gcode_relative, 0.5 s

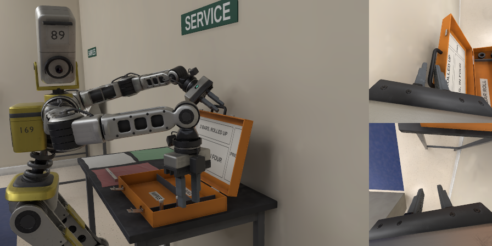R 358 -620 137, 0 0 -100, 91 42 0, 34. L 606 -209 312, 57 -60 -56, -76 -12 -64, 19. Base. Camera 130 -1377 450, 28 95 -16, 96 -29 -3

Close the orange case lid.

T2 G91 G1 X-0.5 Y-0.3 Z-0.3 A0.0 B0.0 C0.0 S11.7
